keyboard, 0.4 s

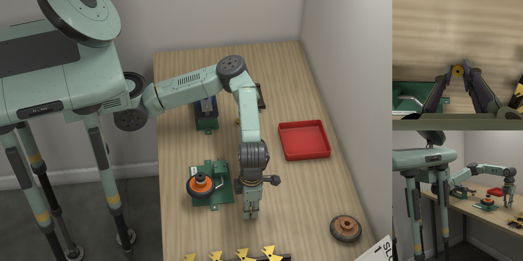R 105 1317 920, 0 100 0, 11 0 -99, 24. Base. Camera 1337, -3 72 69, 100 4 0

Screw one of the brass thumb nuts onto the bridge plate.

> a2 r22 w5 q1 x10
